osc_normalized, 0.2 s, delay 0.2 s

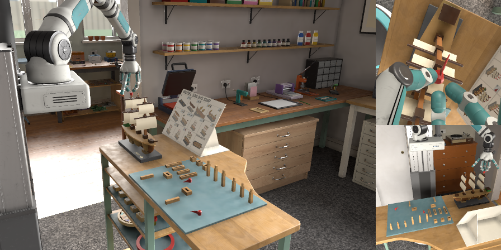R 480 488 321, 0 0 -100, 91 -42 0, 17, tips 0 -16 146, 104 -34 137, 10 13 146, -10 13 147, -98 -32 141. Base. Camera -27 -1207 703, 42 85 -31, 90 -44 2

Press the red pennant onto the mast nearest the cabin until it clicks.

[0.002, 0.003, -0.002, 0.000, 0.000, 0.000, 0.78, 0.000, 0.000, 0.000, 0.006, -0.001, -0.006, 0.000, 0.000, 0.000, 0.000, 0.000, 0.000, -0.021, -0.006, -0.019, 0.000, 0.000, 0.000]
